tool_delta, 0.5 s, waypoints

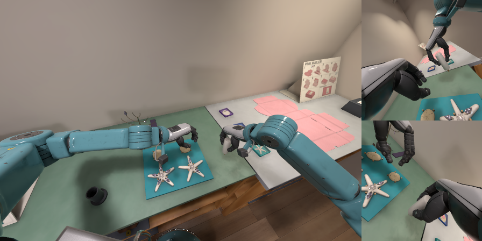R 194 430 294, 0 100 0, -34 0 94, 21, tips 15 27 124, 21 64 126, 4 63 124. L 45 417 300, 46 88 9, -66 41 -63, 18, tips 15 -30 124, 21 -63 125, 4 -64 125. Base. Head 10 44. Camera 571, 0 70 72, 100 0 0

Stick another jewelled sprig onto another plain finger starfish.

R500500500500500500485t501507499i500494498m500499500 L484470403554506450501t500500500m500500500 B500500500
